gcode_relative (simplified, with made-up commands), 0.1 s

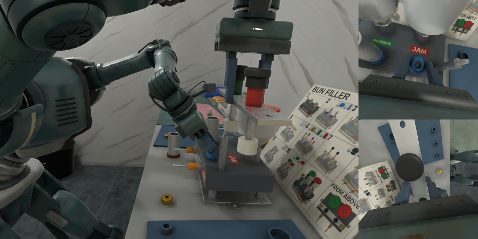R 512 -234 269, -1 -1 -100, -100 -1 1, 40. L 504 -68 106, 66 3 -75, 2 -100 -3, 43. Base. Camera 394 -633 330, 2 97 -26, 100 -1 5

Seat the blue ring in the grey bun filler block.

T1 G91 G1 X0.0 Y0.0 Z0.0 A0.0 B0.0 C0.0 S29.6
T2 G91 G1 X-0.1 Y0.0 Z-4.0 A0.0 B0.0 C0.0 S31.8
